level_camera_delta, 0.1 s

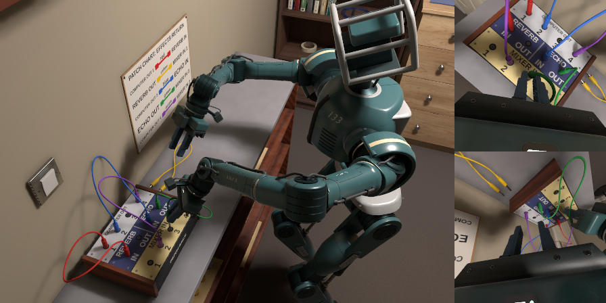R -157 848 902, -44 82 -35, 62 0 -78, 32. L -166 945 725, -58 81 -9, -15 0 99, 12. Base. Camera 1078, 0 69 72, 100 1 0

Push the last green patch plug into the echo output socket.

R500500500 L500508500500500500488 B500500500
